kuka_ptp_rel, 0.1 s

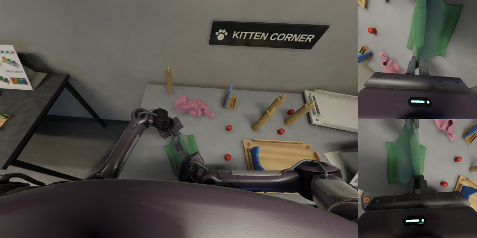R joints 34 30 -103 109 22 -81 42, 337 -30 178, 52 -6 -85, 50 -79 36, 12. L joints 8 6 -14 86 -65 -64 -69, 458 48 177, 15 -32 -94, -50 80 -35, 9. Torso joints 943. Base. Camera 123 6 879, 52 5 -85, 10 -100 0

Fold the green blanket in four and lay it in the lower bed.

R: PTP_REL {A1 1.21, A2 1.17, A3 -0.12, A4 1.28, A5 -0.95, A6 0.45, A7 -1.43}
R: GRIP(6.6)
L: PTP_REL {A1 -0.70, A2 -0.36, A3 1.00, A4 1.56, A5 -0.15, A6 -0.46, A7 1.83}
L: GRIP(5.8)
